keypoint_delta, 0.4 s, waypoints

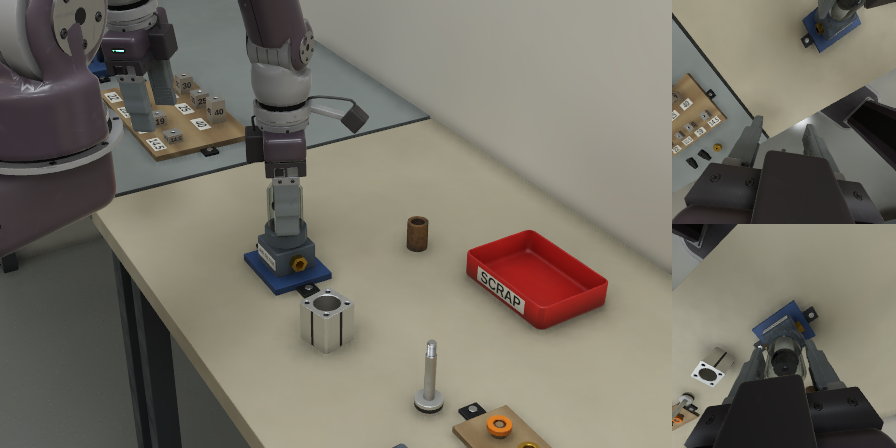R -65 650 1124, 0 100 0, -9 0 100, 58. L -237 555 1226, 11 99 8, -27 11 -96, 58. Base. Camera 1587, 0 51 86, 100 0 0

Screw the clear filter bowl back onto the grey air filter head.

R500500500529500509471500492 B500500500
